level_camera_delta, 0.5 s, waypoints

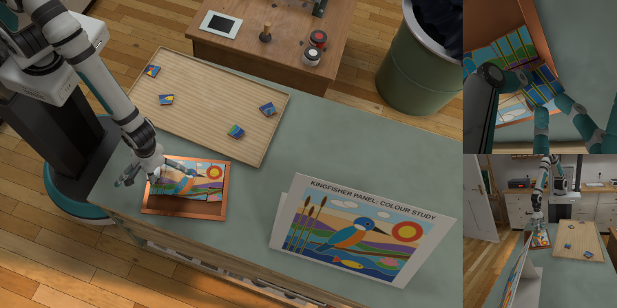R -206 1054 445, 0 100 1, -19 -1 98, 37, tips 0 -25 147, 112 -36 129, 14 22 148, -15 24 149, -112 -36 129. Base. Camera 1113, 4 90 43, 100 -4 0

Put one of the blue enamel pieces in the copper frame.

R513510410499526500485t500518490i500500500m496488495r503486495 B500500500
